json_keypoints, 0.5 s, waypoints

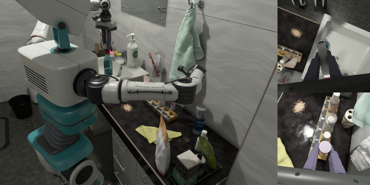R 558 -292 142, 11 49 -87, 98 -21 0, 26. L 488 200 353, -1 0 -100, -19 98 0, 21. Base. Camera -342 -742 778, 67 53 -52, 64 -77 3
{"right": {"points": [544.9, -350.3, 246.4, 534.9, -287.1, 142.3, 580.1, -296.8, 142.3]}, "left": {"points": [489.3, 200.0, 473.3, 484.5, 219.7, 353.3, 492.3, 179.8, 353.3]}, "base": [0.0, 0.0, 0.000]}

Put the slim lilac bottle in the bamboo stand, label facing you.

{"right": {"points": [543.8, -352.3, 217.5, 535.5, -289.4, 113.4, 577.4, -298.5, 113.4]}, "left": {"points": [488.3, 199.9, 473.3, 485.0, 218.2, 353.3, 492.1, 182.2, 353.2]}, "base": [-0.5, 0.1, 0.000]}
